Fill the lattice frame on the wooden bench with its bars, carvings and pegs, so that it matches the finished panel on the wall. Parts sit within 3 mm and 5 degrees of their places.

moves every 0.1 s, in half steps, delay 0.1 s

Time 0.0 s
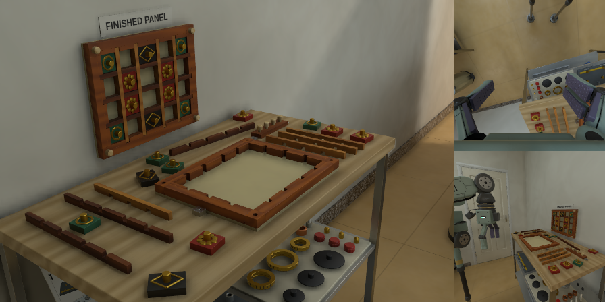C522 R654581542500600500418500442120e730551504

hold
Re500512510
Re500530527
Re498544538
Re497536532
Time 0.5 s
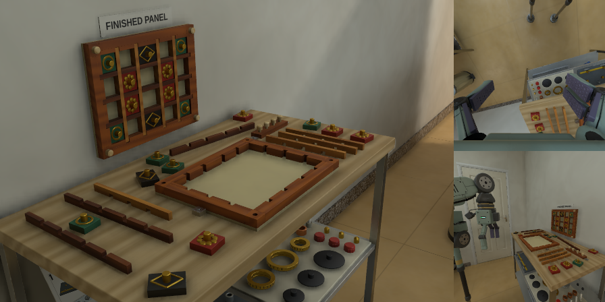C522 R654581542500600500418500442120e730553506

hold
hold
hold
hold
B503500502
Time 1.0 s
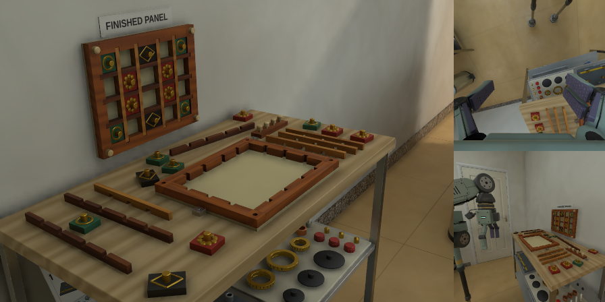C522 R654581542500600500418500443120e730558510

B512502507
B524504514
B536506521
B547508527
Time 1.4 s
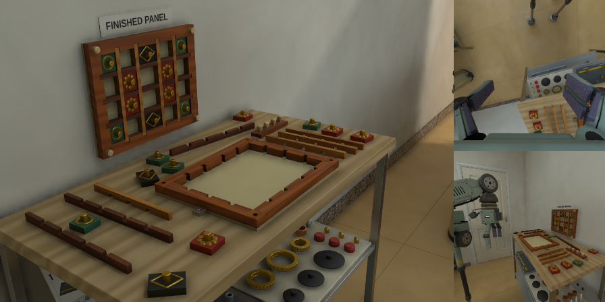C522 R649581544500600500419500441120e725558514

B556509533
B562510536
B565511538
B567512540
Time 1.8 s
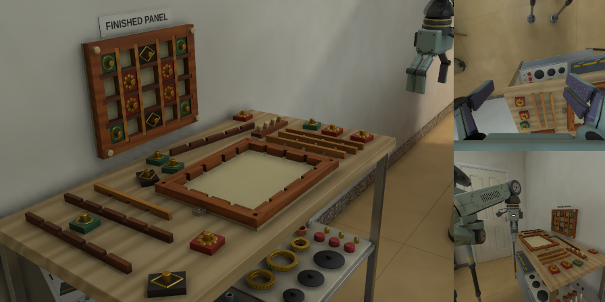C522 R622581555500600500425500434120e700558532

B568513541
B565512539
B559511535
B553509531
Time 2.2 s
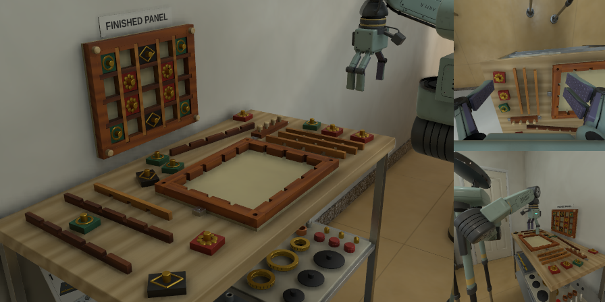C522 R586582566500600500433500426120e667558552

B544507526
B533505519
B520503512
B509501505
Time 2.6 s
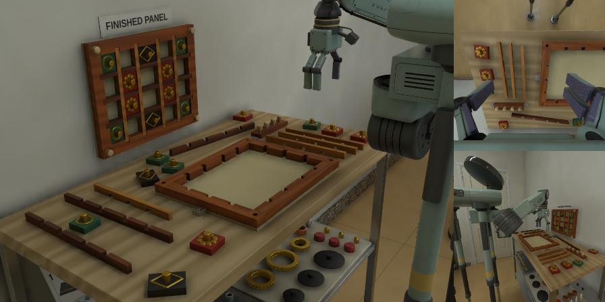C522 R561582571500600500439500421120e643558563

hold
hold
hold
hold
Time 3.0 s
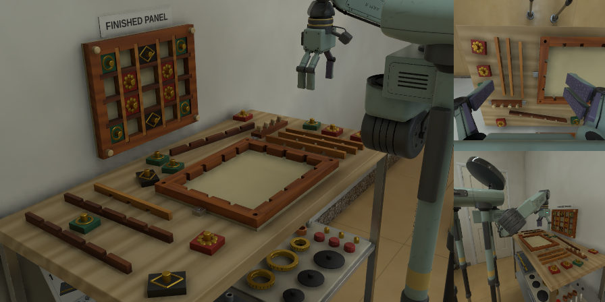C522 R559581571500600500439500421120e640558564

hold
hold
R491500494500500500460e497488497
R480500487500500500460e491474494
R462498475500500500460e477466501
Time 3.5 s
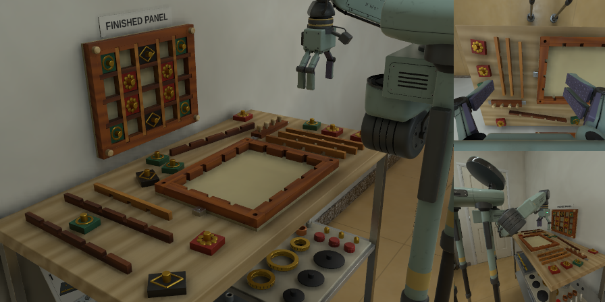C522 R558581571500600500439500421120e640557564

R446500466500500500460e462468512
R430500456500500500460e441474528
R421500450500498500460e423488542
R414500446500498502460e413488542
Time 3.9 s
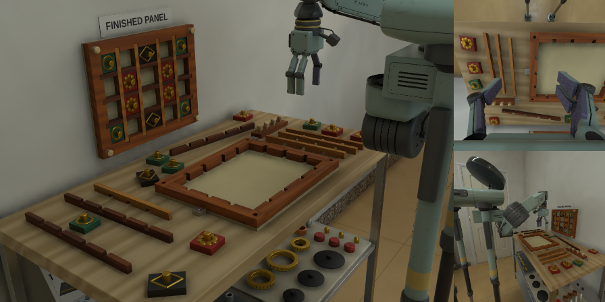C522 R548581564501600500439500421094e633551566

R415500447500500502460e413484534
R415500447500500502460
R416500445500500500460
R417500447500500500464e405478514
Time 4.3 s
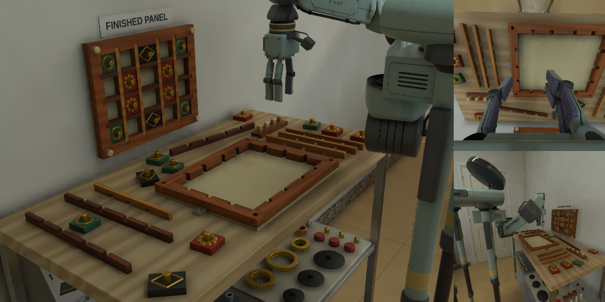C522 R530581553500600500440500420057e614547573

R415500447e398494518
R415500447e391508519
R415500447500498502500e389510512
R415500447e393504501
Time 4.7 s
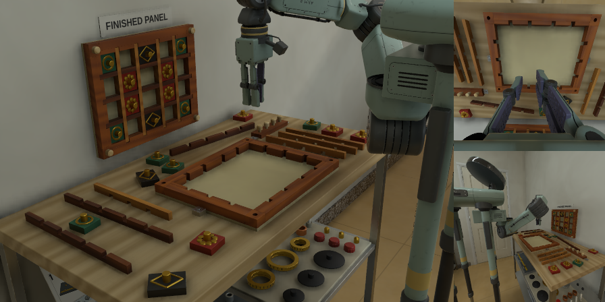C522 R513581542501600500440501420021e592544576

R414500446e390510496
R415500447e394508489
R417500447e405498477
R415500447e411488466
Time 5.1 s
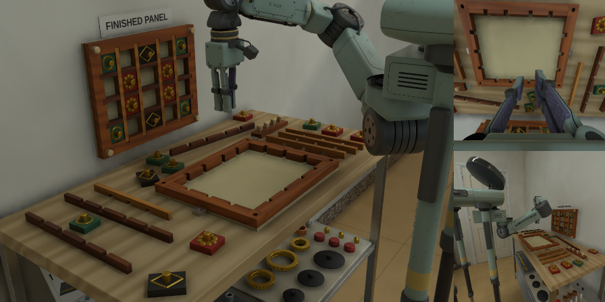C522 R496581530501600500440501420021e569545575

R415500447e407504467
R414502446e401520466
R415506449
R415516449500498502500
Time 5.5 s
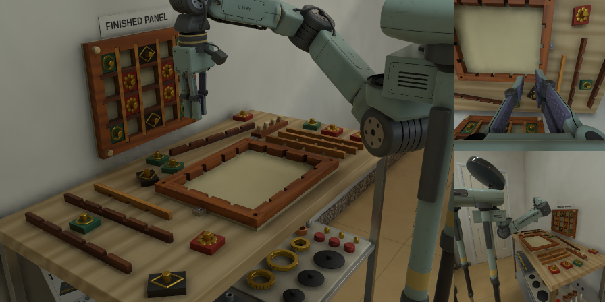C522 R478581519501600500440501420021e549546568

R415528447
R415546447
R415558449
R415566449
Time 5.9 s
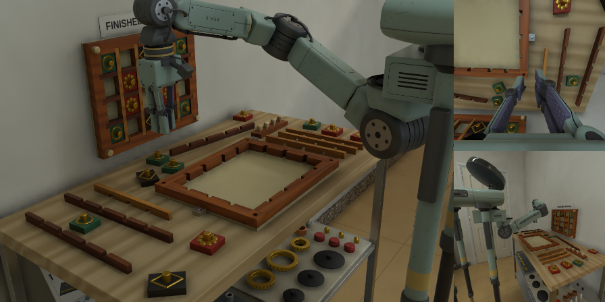C522 R461587508501600500441501419021e532549557

R417566449
R417566449
R422566454
R436566463
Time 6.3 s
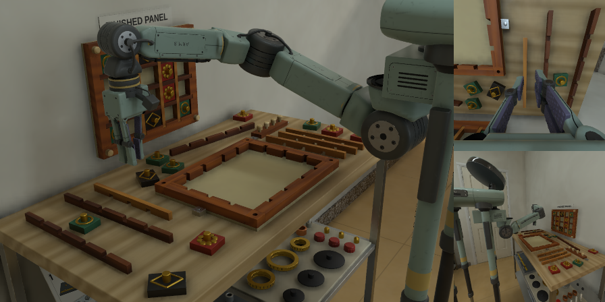C522 R444600496501600500441501419021e517556545

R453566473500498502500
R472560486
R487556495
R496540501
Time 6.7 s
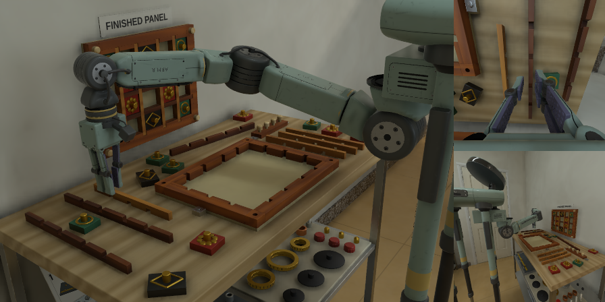C522 R433613490501600500442501419021e509564536

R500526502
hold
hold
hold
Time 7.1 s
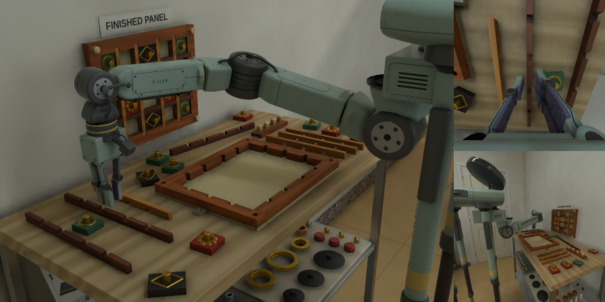C522 R433620490500600500442500419021e509566538

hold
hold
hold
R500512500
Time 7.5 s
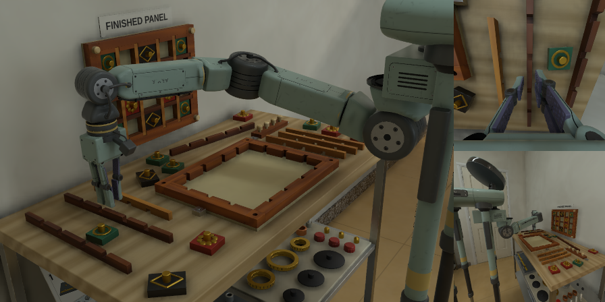C522 R433619490500600500442500419021e509566538

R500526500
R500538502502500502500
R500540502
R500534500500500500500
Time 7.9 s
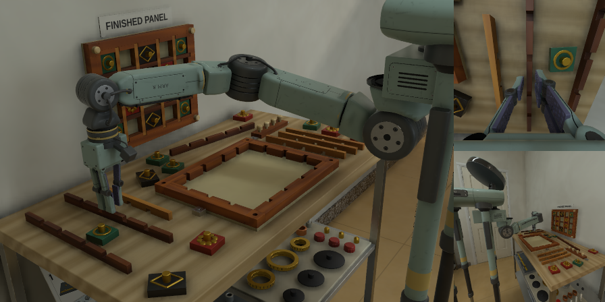C522 R433624490500600500442500419021e509568539

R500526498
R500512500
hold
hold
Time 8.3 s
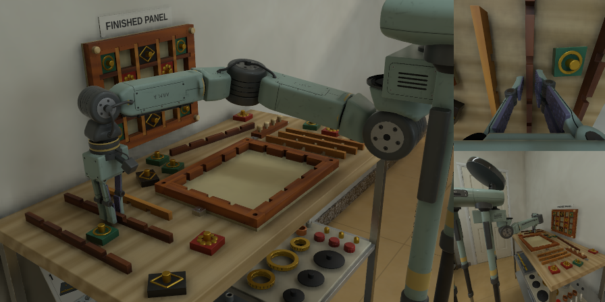C522 R433629490500600500442500419021e509571539

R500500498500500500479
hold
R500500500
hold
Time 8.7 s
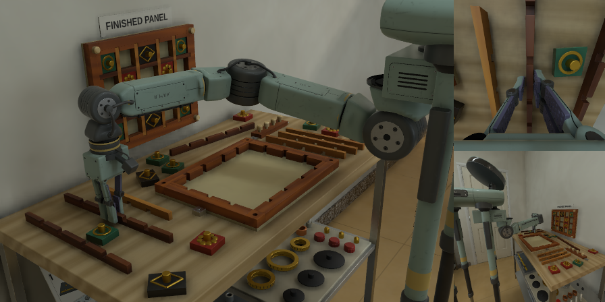C522 R433629490500600500442500419014e509571539

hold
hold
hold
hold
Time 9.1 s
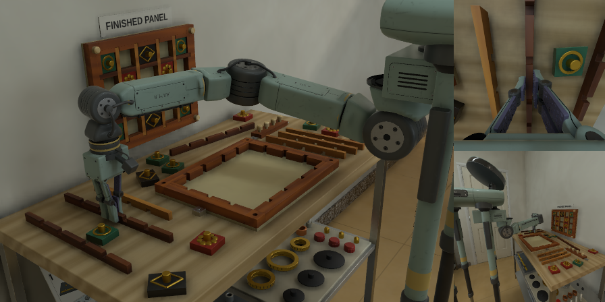C522 R433629490500600500442500419012e509571539

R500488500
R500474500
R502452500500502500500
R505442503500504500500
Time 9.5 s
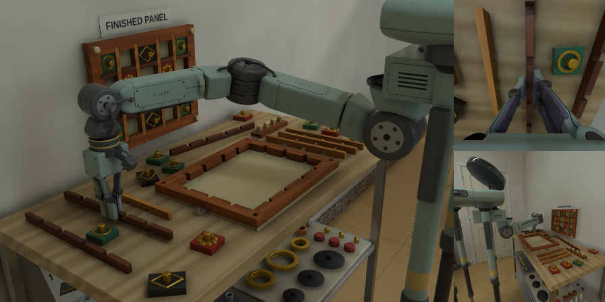C522 R433627490500600500442500419011e509570539

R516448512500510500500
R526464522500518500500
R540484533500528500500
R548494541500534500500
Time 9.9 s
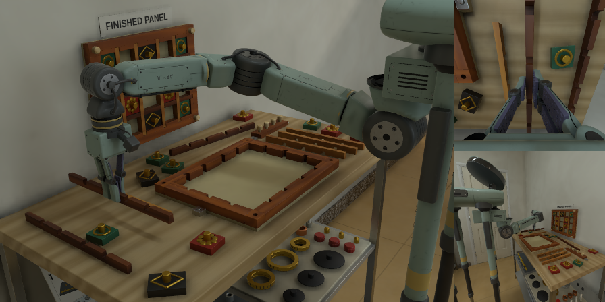C522 R436617492499600500436500423011e512564541

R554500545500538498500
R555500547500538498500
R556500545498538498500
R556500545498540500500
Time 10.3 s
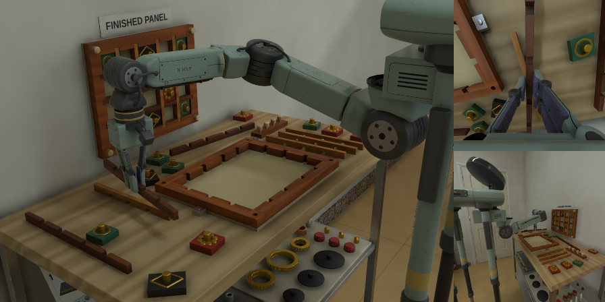C522 R447616501499600501418500442011e521562553

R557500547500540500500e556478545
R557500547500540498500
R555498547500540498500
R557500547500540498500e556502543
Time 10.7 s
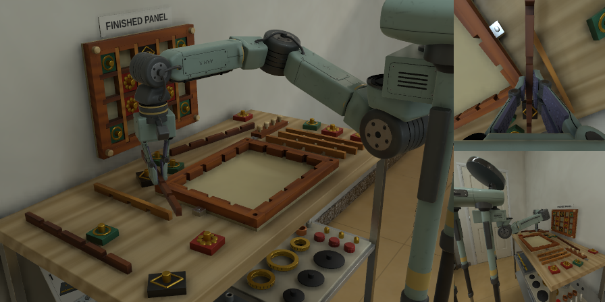C522 R458616511499600501406499467011e532558563

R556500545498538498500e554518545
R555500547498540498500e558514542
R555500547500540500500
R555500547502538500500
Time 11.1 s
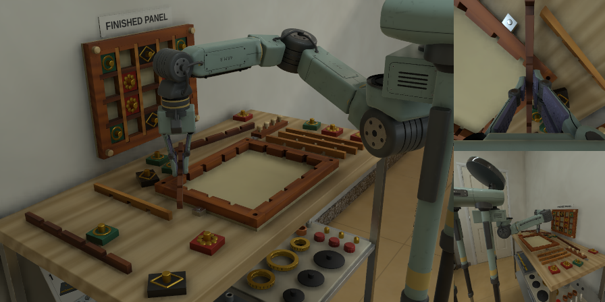C522 R470616521500600500400500496011e544559572

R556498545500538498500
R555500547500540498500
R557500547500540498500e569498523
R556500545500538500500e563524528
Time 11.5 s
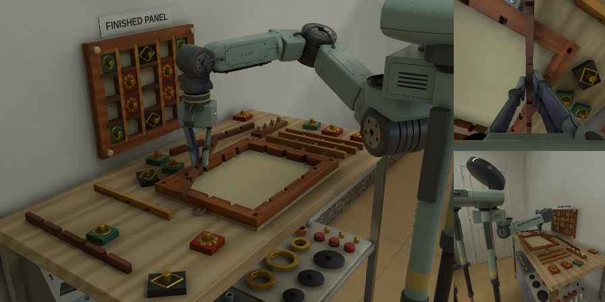C522 R481616530500600501403499524011e559557577

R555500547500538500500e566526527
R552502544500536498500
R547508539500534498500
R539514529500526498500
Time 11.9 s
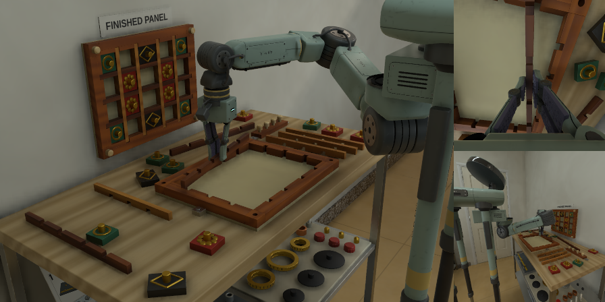C522 R492617540500600501413499549011e572560582

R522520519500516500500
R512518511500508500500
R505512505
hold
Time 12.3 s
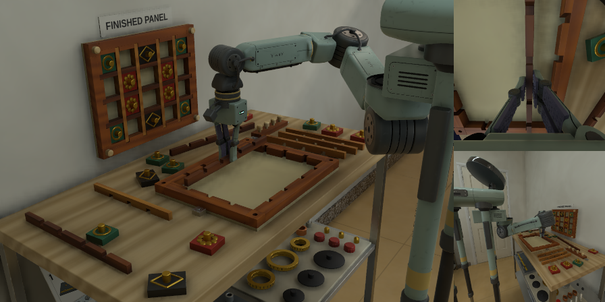C522 R498620544500600501421500561011e579561583

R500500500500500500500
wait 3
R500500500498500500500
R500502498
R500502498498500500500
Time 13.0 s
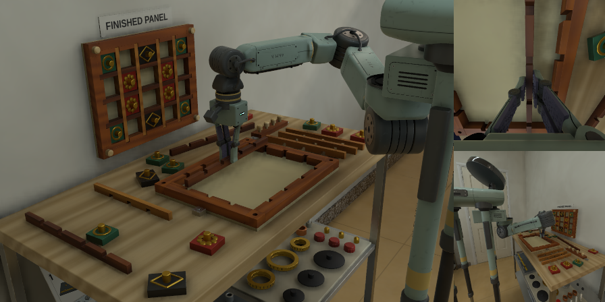C522 R498621545500600500421500561011e580561583

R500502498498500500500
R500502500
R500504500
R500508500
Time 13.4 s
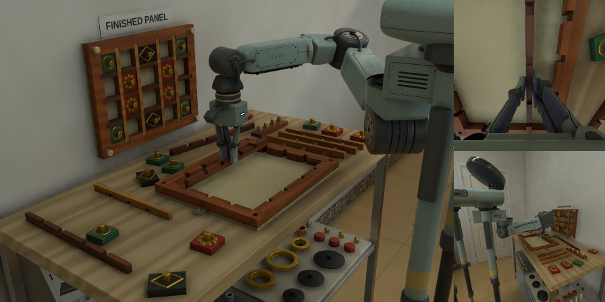C522 R498621544501600499421501561011e580562584

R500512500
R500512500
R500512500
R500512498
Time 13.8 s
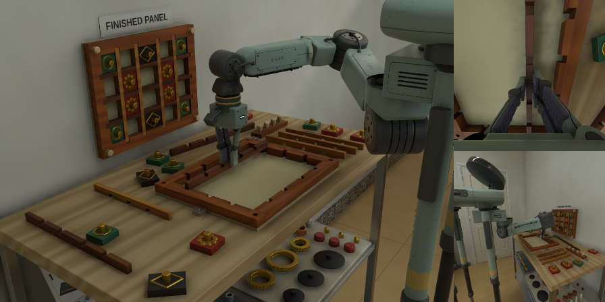C522 R498623544501600499421501561011e580563584

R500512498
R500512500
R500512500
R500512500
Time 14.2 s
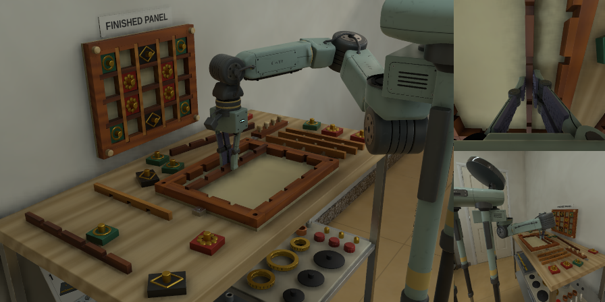C522 R498626544500600499421501561011e579564584

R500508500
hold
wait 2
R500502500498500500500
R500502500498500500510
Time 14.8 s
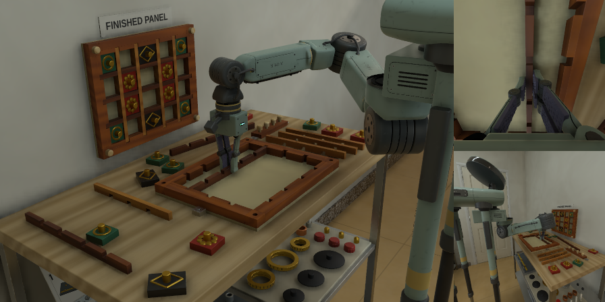C522 R498627544501600499421501561011e579564584

R500502500498500500508
hold
hold
hold
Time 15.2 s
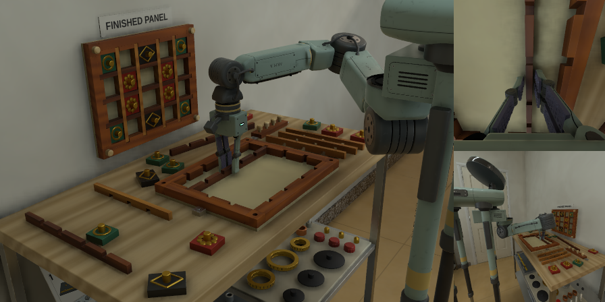C522 R498628544501600499421502561020e579565584

hold
R500486500
R500470502
R498452508
R497442516500502500500
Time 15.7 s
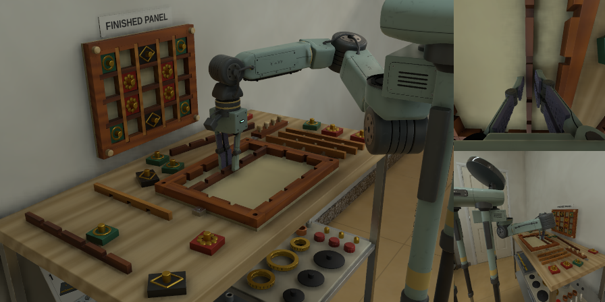C522 R498625544501600498421502561020e579564584

R494454538502504500500
R491472559500506500500
R485490585500506500500
R481498604500508500500
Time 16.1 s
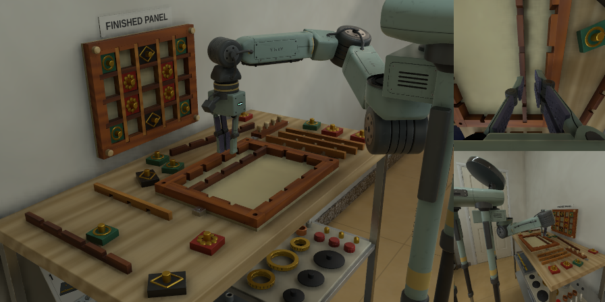C522 R497615551501600499422501563020e581560583

R480502610502510500500
R481500613502510500500
R481500617502510500500
R481500613502508500500
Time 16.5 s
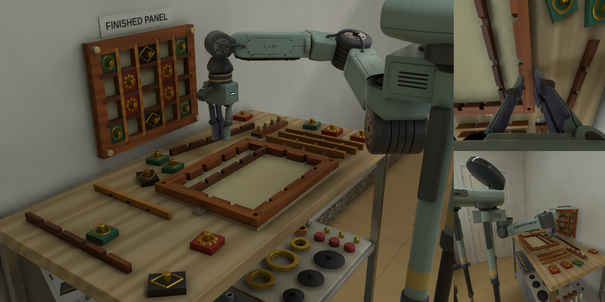C522 R493615574501600499427501568020e582563584

R479502614504508501500
R480502610504508501500
R483510597502508500500
R485518577502506500500
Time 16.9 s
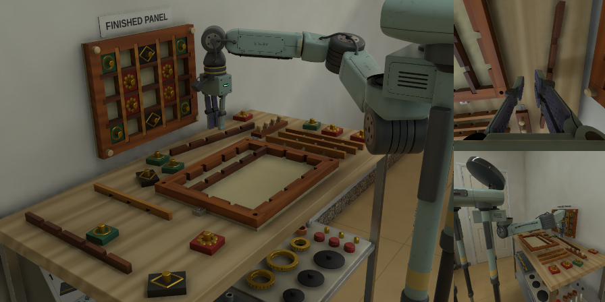C522 R489615597501600499431501572020e577565584

R489522549502504500500
R494520527
R498514510
hold
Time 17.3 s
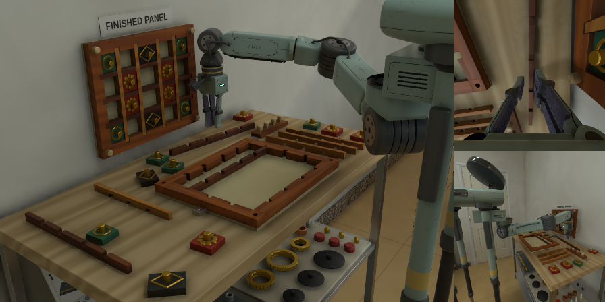C522 R487619609501600499433501575020e573568584

hold
hold
R498510502502500502500
R498522502
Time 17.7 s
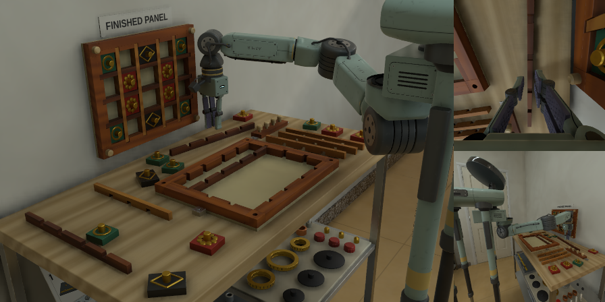C522 R487620609500600500433501574020e573568585

R500536500
R500542500502500500500
R500534500
R500524500
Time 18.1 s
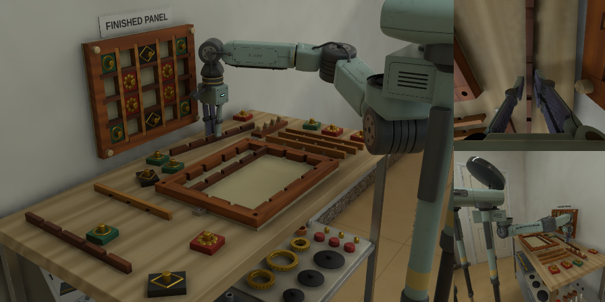C522 R487627609500600501433499574020e574571585

R500510500
hold
R500500500
R500500500500500500480
hold
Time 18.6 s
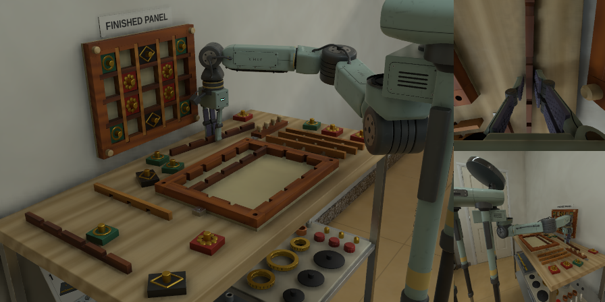C522 R487629609499600501433499574020e574572586

hold
hold
hold
hold
